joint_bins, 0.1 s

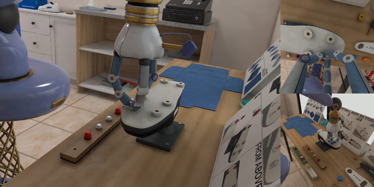R joints -26 35 -51 96 30 64 77, 522 -87 149, -1 0 -100, -35 -94 0, 11, tips 0 -13 146, 11 6 146, -12 8 146. Torso joints 494. Base. Camera 703 -518 356, -34 86 -38, 91 40 8

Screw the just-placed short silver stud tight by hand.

126 129 124 128 130 129 136 0 128 128 128 128 128 128 128 128 128 128 128 128 128
